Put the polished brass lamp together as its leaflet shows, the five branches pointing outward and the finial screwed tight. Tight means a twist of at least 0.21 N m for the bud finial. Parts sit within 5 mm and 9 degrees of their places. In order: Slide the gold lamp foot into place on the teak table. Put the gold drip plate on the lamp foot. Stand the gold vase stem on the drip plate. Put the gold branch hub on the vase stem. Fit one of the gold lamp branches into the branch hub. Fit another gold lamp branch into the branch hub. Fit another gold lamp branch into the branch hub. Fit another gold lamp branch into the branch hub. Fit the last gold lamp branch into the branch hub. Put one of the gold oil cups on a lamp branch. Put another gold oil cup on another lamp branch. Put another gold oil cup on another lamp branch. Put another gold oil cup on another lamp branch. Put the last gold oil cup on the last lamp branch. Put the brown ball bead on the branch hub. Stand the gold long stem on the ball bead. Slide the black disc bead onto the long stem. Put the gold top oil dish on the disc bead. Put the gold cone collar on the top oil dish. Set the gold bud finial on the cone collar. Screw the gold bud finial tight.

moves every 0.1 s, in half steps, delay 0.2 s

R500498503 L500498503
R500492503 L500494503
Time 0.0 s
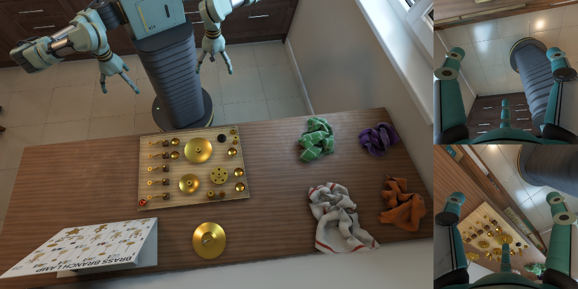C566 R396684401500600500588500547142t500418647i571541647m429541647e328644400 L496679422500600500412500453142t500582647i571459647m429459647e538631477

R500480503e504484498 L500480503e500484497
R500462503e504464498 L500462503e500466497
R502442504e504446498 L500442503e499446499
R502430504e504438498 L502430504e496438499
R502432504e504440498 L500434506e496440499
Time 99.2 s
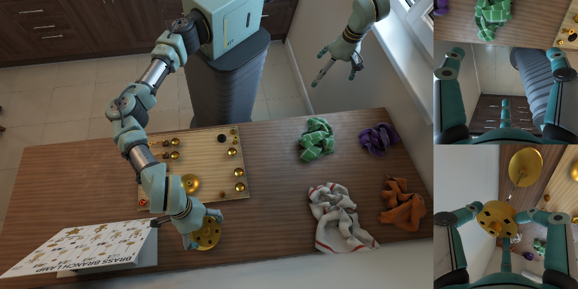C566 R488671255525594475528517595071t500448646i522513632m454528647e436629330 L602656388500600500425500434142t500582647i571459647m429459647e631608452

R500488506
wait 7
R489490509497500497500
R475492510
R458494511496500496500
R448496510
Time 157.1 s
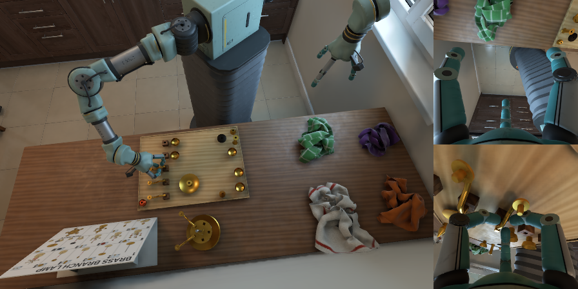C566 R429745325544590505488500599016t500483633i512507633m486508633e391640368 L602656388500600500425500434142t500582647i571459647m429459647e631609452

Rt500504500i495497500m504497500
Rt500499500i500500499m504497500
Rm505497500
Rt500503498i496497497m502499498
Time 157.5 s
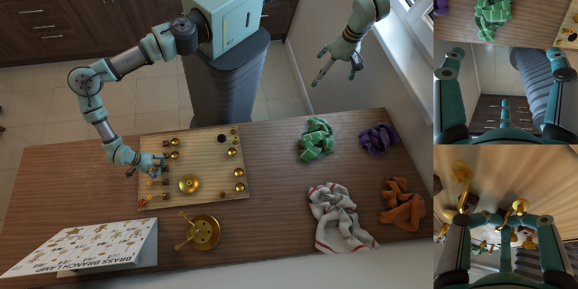C566 R429745325544590505488500599008t500485633i508506634m490506633e391640368 L602656388500600500425500434142t500582647i571459647m429459647e631609452

Rt500507497i493495496m503498496
hold
Rm503497497
hold
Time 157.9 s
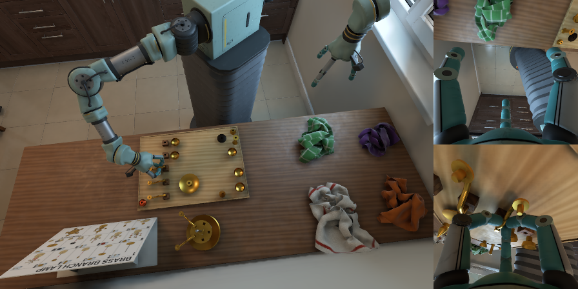C566 R429745325544590505488500599005t500486633i506505632m492505632e391640368 L602656388500600500425500434142t500582647i571459647m429459647e631609452

hold
R502486504
R502476504
R500466503
R500462503
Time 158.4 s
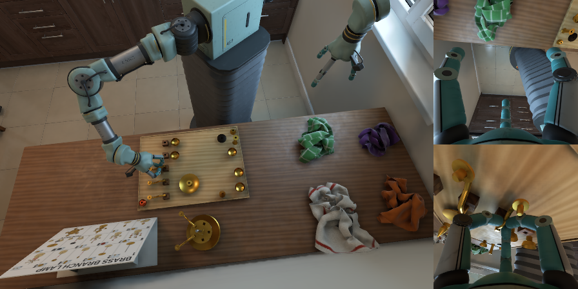C566 R429744325544590505488500599005t500486633i506505632m492505632e390639369 L602656388500600500425500434142t500582647i571459647m429459647e631609452

R500456503i497495497m503496497
R500448503
R501432501
R504418498503504500500
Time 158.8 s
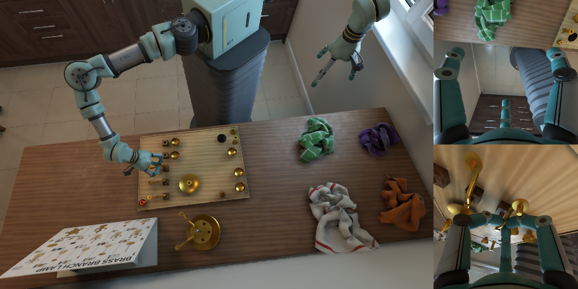C566 R429738325544590505488500599005t500486633i506504632m492505632e388637372 L602656388500600500425500434142t500582647i571459647m429459647e631609452

R516406488504514501500t500505496m502496498
R527402476507528504500
R539414465510538504500
R546430461512544505500
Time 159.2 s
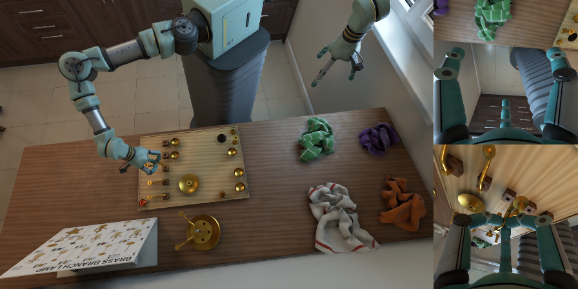C566 R431724323543590504495498600004t500486633i506504632m492505632e387631376 L602656388500600500425500434142t500582647i571459647m429459647e631609452

R549444458511546502500
R550452456511548502500e513500474
R550454456511550502500e513504474
R550454456511550502500
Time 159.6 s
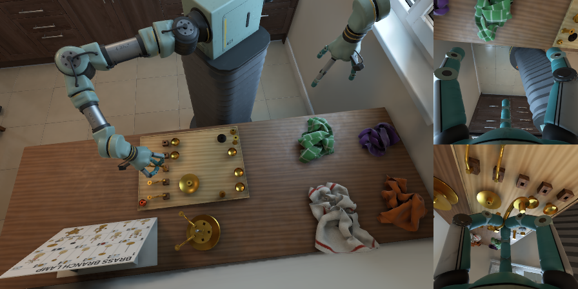C566 R438715316541591499520492598004t500486633i506504632m492504632e388628374 L603656388500600500425500434142t500582647i571459647m429459647e631609452

R550456456510550501500
R550458456510548501500
R552462455508550500500
R552464455508550500500
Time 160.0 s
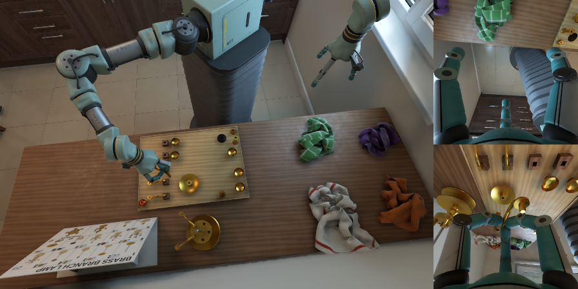C566 R446708308539592493546487588004t500486633i506504632m492504632e390629370 L602656388500600500425500434142t500582647i571459647m429459647e631609452

R552468455510550498500i498495498m501497499
R553470453510550498500
R553472453508550497500
R554476452508550497500
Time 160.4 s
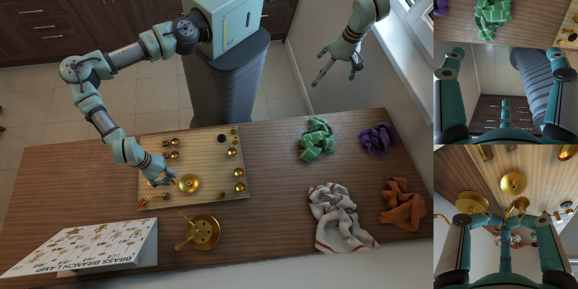C566 R454703300537592488568482571004t500486633i506504632m492504632e394630364 L602656388500600500425500434142t500582647i571459647m429459647e631609452

R554480452507550495500
R554484452507550495500
R556488451507550495500
R557490452507548493500
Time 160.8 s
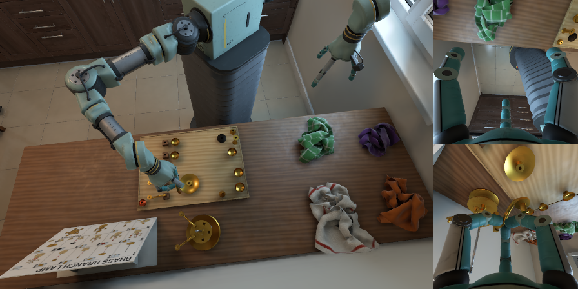C566 R463700292535592482584477549004t500486633i506504632m492504632e399633357 L602656388500600500425500434142t500582647i571459647m429459647e631609452

R558494450507548493500
R558494450507550493500
R557496449505550491500
R557496449505550491500
